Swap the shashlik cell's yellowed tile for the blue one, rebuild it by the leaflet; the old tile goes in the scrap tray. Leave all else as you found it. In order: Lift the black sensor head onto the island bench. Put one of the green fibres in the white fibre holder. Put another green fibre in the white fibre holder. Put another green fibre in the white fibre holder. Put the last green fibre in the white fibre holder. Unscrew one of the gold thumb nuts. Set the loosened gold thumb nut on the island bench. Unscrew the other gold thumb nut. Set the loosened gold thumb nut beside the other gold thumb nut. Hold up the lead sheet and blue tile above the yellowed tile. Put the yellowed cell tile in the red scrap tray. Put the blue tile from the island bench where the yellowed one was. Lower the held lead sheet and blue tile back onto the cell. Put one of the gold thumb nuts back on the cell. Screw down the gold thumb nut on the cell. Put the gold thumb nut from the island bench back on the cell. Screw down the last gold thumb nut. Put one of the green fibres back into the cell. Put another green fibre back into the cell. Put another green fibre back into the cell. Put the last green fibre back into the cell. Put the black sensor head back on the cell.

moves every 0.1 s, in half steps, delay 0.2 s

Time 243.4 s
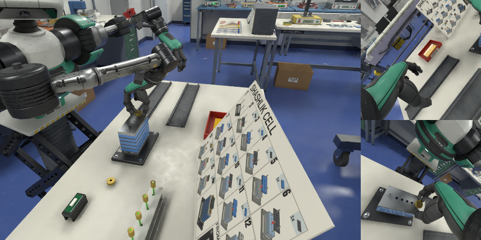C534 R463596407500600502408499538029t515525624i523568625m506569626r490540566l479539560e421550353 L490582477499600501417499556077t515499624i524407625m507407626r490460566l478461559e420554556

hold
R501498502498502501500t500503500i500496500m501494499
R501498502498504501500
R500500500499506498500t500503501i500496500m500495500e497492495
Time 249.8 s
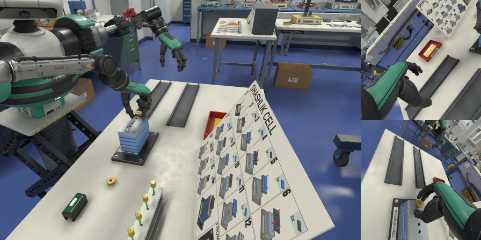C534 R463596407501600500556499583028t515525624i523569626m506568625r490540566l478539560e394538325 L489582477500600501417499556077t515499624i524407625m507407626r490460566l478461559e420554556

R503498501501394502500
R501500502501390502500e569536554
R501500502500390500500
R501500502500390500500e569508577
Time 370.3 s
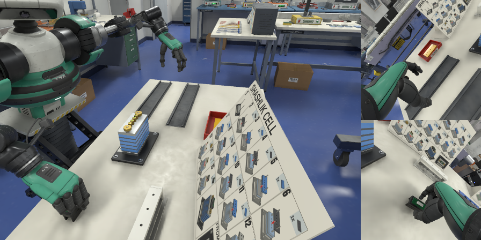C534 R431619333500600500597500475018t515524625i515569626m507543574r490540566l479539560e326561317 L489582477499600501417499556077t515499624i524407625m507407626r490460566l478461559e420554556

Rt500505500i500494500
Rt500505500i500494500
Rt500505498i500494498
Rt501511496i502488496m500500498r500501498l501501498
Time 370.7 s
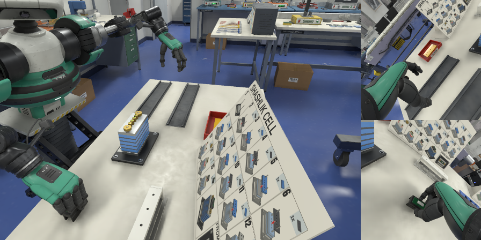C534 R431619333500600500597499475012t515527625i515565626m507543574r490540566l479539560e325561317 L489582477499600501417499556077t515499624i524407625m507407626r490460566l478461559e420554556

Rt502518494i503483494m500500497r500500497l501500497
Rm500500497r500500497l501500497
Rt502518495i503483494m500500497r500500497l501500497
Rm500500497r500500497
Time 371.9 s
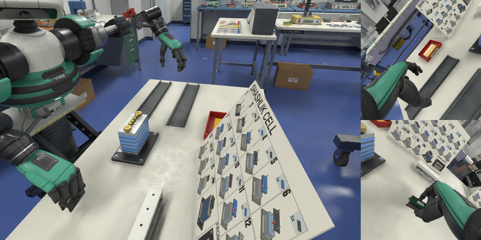C534 R432606335501600500597499475010t515528624i516563625m507544565r490541557l479540552e326560317 L489582477500600501417499556077t515499624i524407625m507407626r490460566l478461559e420554556

R531426566
R534438575r500501499l500501499
R538454585
R541468590e597434494
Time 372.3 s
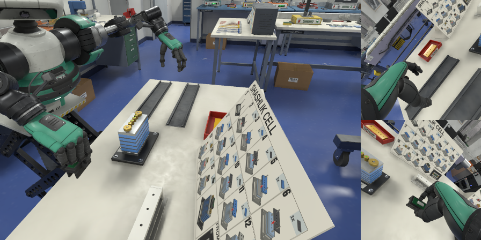C534 R438590348501600500597499475011t515528624i516563625m507545563r490542557l478541552e340551313 L489582477500600501417499556077t515499624i524407625m507407626r490460566l478461559e420554556

R543484593e605436503
R544494595e610438515
R544500595e611448523
R543500593e607454533
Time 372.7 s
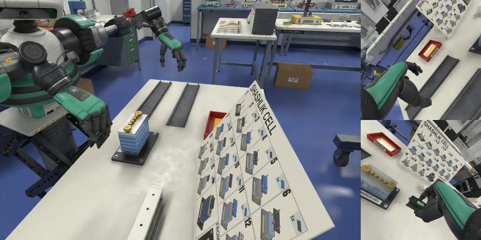C534 R447586368500600500597500475011t515528624i516563625m507545563r490542556l478542551e362538313 L489582477500600501417499556077t515499624i524407625m507407626r490460566l478461559e420554556

R539500586e597462539
R534498578502498499500e583468543
R528498565
R524498554
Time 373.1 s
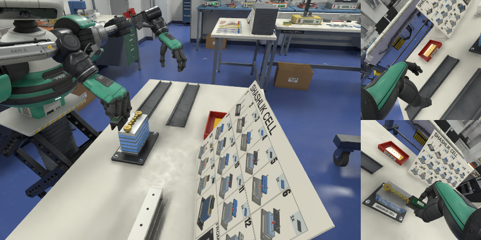C534 R456586388500600501597500476011t515528624i516563625m507545563r490542556l478542551e382529321 L490582477499600501417499556077t515499624i524407625m507407626r490460566l478461559e420554556

R519500542
R514500531
R509500518
R504500507
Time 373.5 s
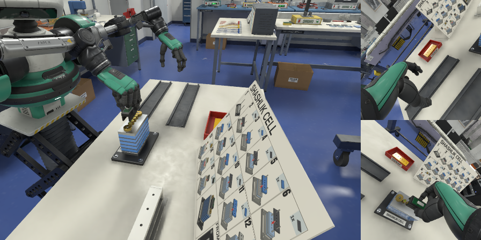C534 R460586396500600501597500476011t515528624i516563625m507545563r490542556l478542551e392527327 L489582477499600501417499556077t515499624i524407625m507407626r490460566l478461559e420554556

R500502500
hold
hold
hold
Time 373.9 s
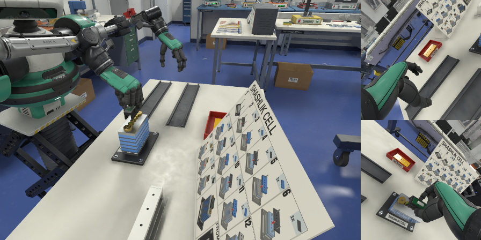C534 R460586396500600501597500476011t515528624i516563625m507545563r490542556l478542551e393527328 L489582477499600501417499556077t515499624i524407625m507407626r490460566l478461559e420554556

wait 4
Rt503518495i502484495r500501500
hold
hold
R501506502499502498500
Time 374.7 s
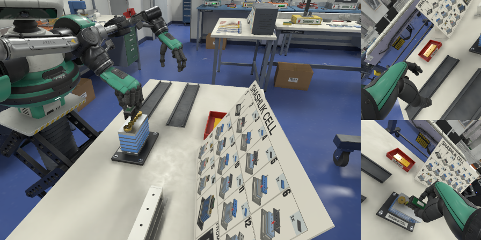C534 R460586396500600501597500476011t516528624i516564625m507545563r490543556l478542551e393527328 L489582477499600501417499556077t515499624i524407625m507407626r490460566l478461559e420554556

R501512502499504498500
R498516501
R498514501500502500500
R500518500
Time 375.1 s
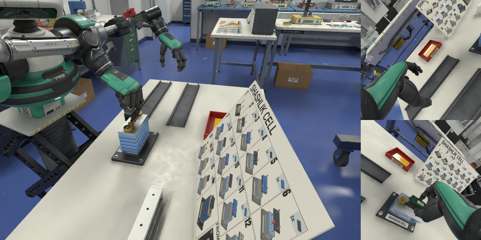C534 R460589397501600501597499475011t516528624i516564626m507545563r490543556l478542551e394528328 L489582477499600501417499556077t515499624i524407625m507407626r490460566l478461559e420554556

R500522500
R500520500e505500504
R500512500e502496503
R500504500e501500502
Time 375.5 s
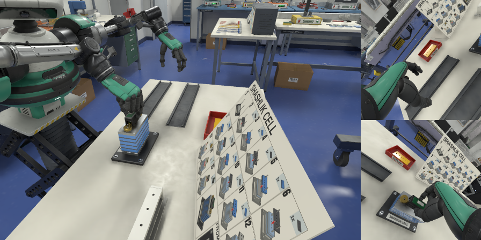C534 R461593397501600501597499474011t516528624i516564626m507545563r490543556l478542551e395529329 L489582477499600501417499556077t515499624i524407625m507407626r490460566l478461559e420554556

hold
hold
hold
Rt501516496i502485495
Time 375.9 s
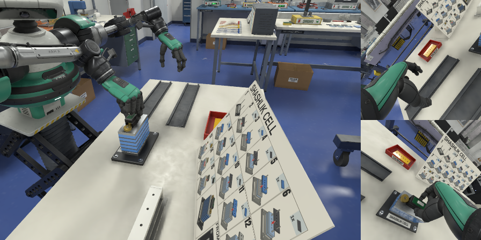C534 R460593396501600501597499474011t516528624i516563625m507545563r490543556l478542551e395529329 L489582477499600501417499556077t515499624i524407625m507407626r490460566l478461559e420554556

Rt501513497i502488496
R500500500t501511498i501489497
R500498500t501510498i501491498
R500494500t501509498i501492498
R500492500t501508498i501492498
R500492500i501492498
Rt500507498i501493498m500500501r500500501l501499501
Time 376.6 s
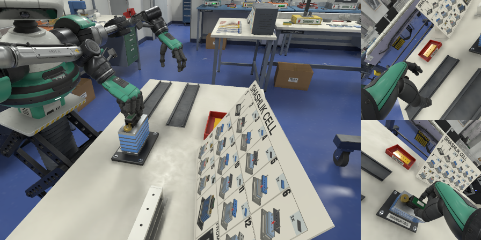C534 R460593396501600501597499474011t516528625i515564626m507544563r490543556l478542551e395529329 L489582477499600501417499556077t515499624i524407625m507407626r490460566l478461559e420554556

hold
Rm500500502r500499501
Rr500499501l500500501
hold
Rt500507498i501494498
hold
Rt500505499i501495499
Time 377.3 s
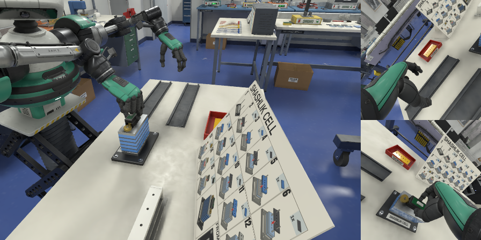C534 R461593396501600501597499474012t516527624i515564625m507544565r490542558l478541553e395529329 L490582477499600501417499556077t515499624i524407625m507407626r490460566l478461559e420554556

Rt500502500i500498500
Rt500499500i500501500
Rt500499500i500501500
Rt500498500i500502500
Rt500498500i500502500
Rt500495500i500506500m500500501r500500501l500500501
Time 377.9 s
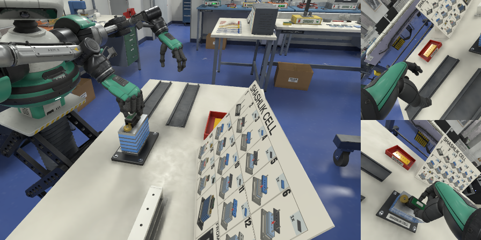C534 R461592397501600501597499474015t515525625i515566626m507544565r490542558l478541553e395528329 L489582477499600501417499556077t515499624i524407625m507407626r490460566l478461559e420554556

Rt500490500i500511500m500500502r500499504
Rt500486500i500515500m499500506r500499504l501497503
Rt500483500i500517500m499500506r500500504l501498504
Rt500487500i500514500m500500505r500501503
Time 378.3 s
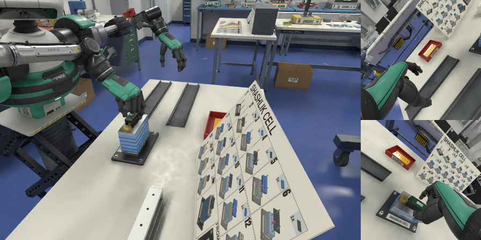C534 R461592396501600501597499474030t515516625i515577626m507544568r490541561l478540554e395528329 L489582477499600501417499556077t515499624i524407625m507407626r490460566l478461559e420554556

Rm500499504r500500502l500500502
Rr500500502l500500502
R500498500
R500494500r500499501l500500502
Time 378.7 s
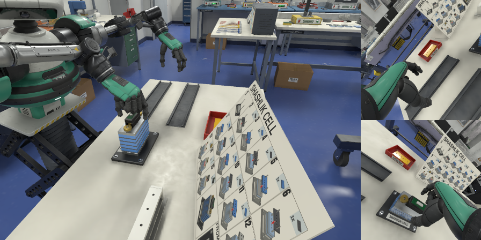C534 R460592396501600501597499474049t515503625i515591626m506543574r490541564l479539558e395528329 L489582477499600501417499556077t515499624i524407625m507407626r490460566l478461559e420554556

R500478500r500499501
R499456498
R496438486
R491432470
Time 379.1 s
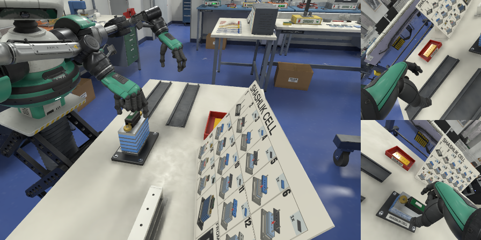C534 R461588396501600501597499474049t515503625i515591626m506543574r490540566l478539560e394527328 L490582477499600501417499556077t515499624i524407625m507407626r490460566l478461559e420554556

R485440441e438494468
R477452418498498501500e420506458
R476458407e414518456
R476464407501498502500e416526463
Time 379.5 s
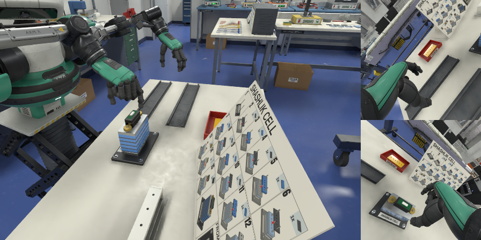C534 R458575385501600500597499475049t515503625i515591626m506543574r490540566l478539560e381526322 L490582477499600501417499556077t515499624i524407625m507407626r490460566l478461559e420554556

R480468418
R483472431
R486476443
R488482453500498500500
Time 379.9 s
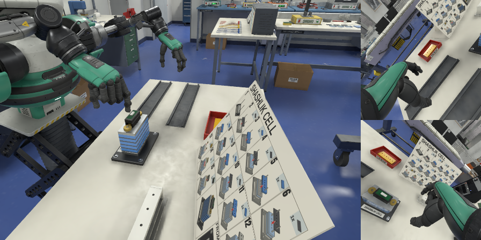C534 R453568368501600501597499476049t515503625i515591626m506543574r490540566l478539560e366532316 L489582477499600501417499556077t515499624i524407625m507407626r490460566l478461559e420554556

R492488468
R495492480
R498496492
hold
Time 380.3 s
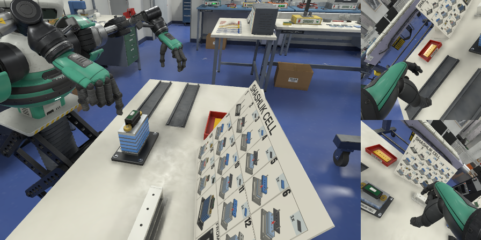C534 R451566360501600501597499476049t515503625i515591626m506543574r490540566l478539560e360535314 L489582477499600501417499556077t515499624i524407625m507407626r490460566l478461559e420554556

R500498500
hold
hold
hold
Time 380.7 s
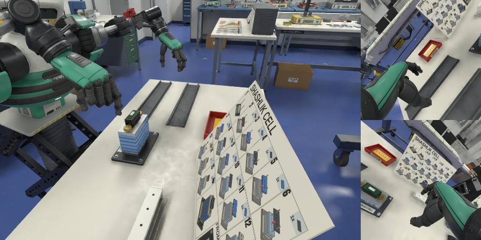C534 R451565360501600501597499476049t515503625i515591626m506543574r490540566l478539560e360535314 L489582477499600501417499556077t515499624i524407625m507407626r490460566l478461559e420554556

R500500500
hold
hold
hold
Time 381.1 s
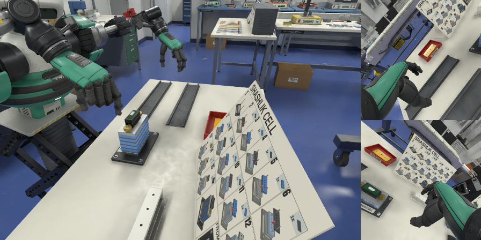C534 R451565360501600501597499476049t515503625i515591626m506543574r490540566l478539560e360535314 L489582477499600501417499556077t515499624i524407625m507407626r490460566l478461559e420554556

done
